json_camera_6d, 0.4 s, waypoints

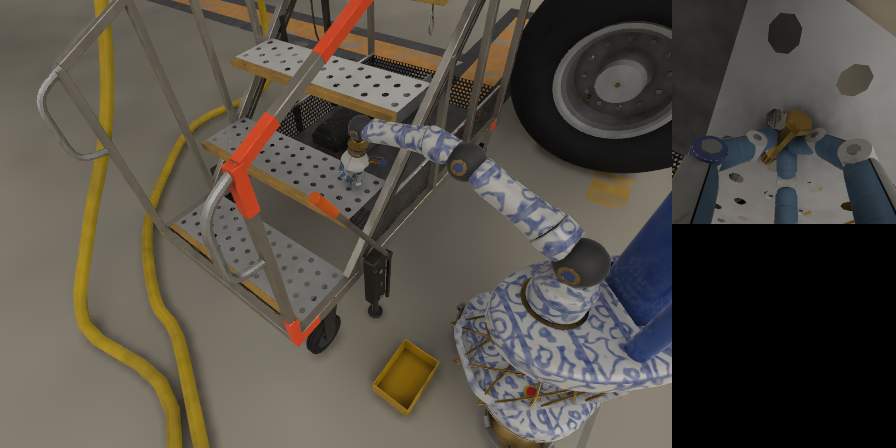R 56 -157 1304, -6 48 87, -63 66 -41, 8, tips 0 -15 146, 8 8 143, -7 7 143. Camera 1483, -8 -67 -74
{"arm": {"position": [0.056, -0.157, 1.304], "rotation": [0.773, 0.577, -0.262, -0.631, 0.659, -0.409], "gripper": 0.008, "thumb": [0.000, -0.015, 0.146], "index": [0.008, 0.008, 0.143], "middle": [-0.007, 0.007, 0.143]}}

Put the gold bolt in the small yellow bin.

{"arm": {"position": [0.055, -0.160, 1.297], "rotation": [0.774, 0.576, -0.264, -0.630, 0.658, -0.413], "gripper": 0.000, "thumb": [0.000, -0.003, 0.140], "index": [0.003, 0.000, 0.139], "middle": [-0.004, 0.000, 0.140]}}
